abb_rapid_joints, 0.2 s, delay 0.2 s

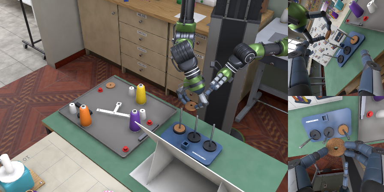R joints -11 6 112 31 -91 134, 499 -83 1003, -1 0 -100, -43 -90 1, 35, tips 0 -26 129, 12 26 131, -12 26 131. L joints -47 -29 125 3 -56 37, 376 -33 998, 87 -41 -28, -42 -30 -86, 126, tips 0 75 145, 12 -74 147, -12 -74 147. Torso joints 732. Base. Camera 1405 45 1787, -73 -27 -63, -35 94 0
T_ROB_R: MoveAbsJ [-10.8,5.7,111.6,31.1,-91.2,134.3], vmax, fine, tool0;
T_ROB_R: g_MoveTo 35.1;
T_ROB_R: Set_thumb [0.0,-26.2,129.1];
T_ROB_R: Set_index [11.5,25.8,130.5];
T_ROB_R: Set_middle [-11.5,26.2,130.8];
T_ROB_L: MoveAbsJ [-47.5,-29.5,124.7,3.2,-55.6,37.0], vmax, fine, tool0;
T_ROB_L: g_MoveTo 126.1;
T_ROB_L: Set_thumb [0.0,75.2,145.4];
T_ROB_L: Set_index [11.5,-74.0,146.5];
T_ROB_L: Set_middle [-11.5,-74.0,146.6];
Set_torso [731.7];
Set_base [0.0,0.0,0.0];

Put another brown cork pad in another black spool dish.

T_ROB_R: MoveAbsJ [-15.0,8.6,105.0,30.1,-86.5,134.1], vmax, fine, tool0;
T_ROB_R: g_MoveTo 20.3;
T_ROB_R: Set_thumb [0.0,-20.1,127.0];
T_ROB_R: Set_index [11.5,21.2,129.0];
T_ROB_R: Set_middle [-11.5,21.6,129.3];
T_ROB_L: MoveAbsJ [-47.6,-29.5,124.8,3.2,-55.5,37.0], vmax, fine, tool0;
T_ROB_L: Set_index [11.5,-74.1,146.5];
T_ROB_L: Set_middle [-11.5,-74.1,146.5];
